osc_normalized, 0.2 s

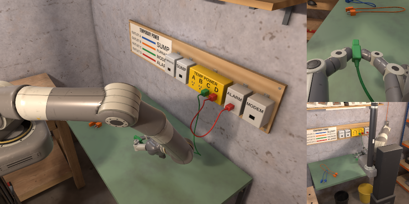R 532 -11 108, -18 89 -41, 98 18 -4, 11, tips 0 -21 175, 30 107 171, 0 13 177, -30 104 172. Camera 150 -733 887, 44 70 -57, 84 -54 -1

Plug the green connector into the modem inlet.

[-0.116, -0.265, 0.045, 0.059, 0.108, -0.154, 1.00, 0.000, 0.000, 0.000, 0.000, -0.024, 0.010, 0.000, 0.000, 0.000, 0.000, -0.027, 0.012]
